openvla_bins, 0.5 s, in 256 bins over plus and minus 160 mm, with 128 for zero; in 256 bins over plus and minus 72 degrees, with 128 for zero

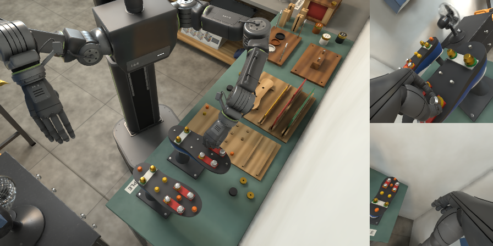R -293 -5 645, -2 55 83, 52 71 -46, 81, tips 13 -10 103, 18 89 104, 3 90 105, -11 90 102, -24 88 86. L 89 72 934, 0 55 84, 74 -56 37, 5, tips 13 -27 105, 13 -52 105, 6 -37 53, -8 -35 48, -18 -34 43. Base. Camera 1015, 2 -55 -83

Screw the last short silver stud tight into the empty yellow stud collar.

128 128 128 128 128 128 255 128 128 128 128 128 128 128 128 128 128 128 128 128 128 128 129 128 129 129 87 65 27 128 143 132 126 114 133 128 129 129 128 128 128 128 128 128 128 128 128
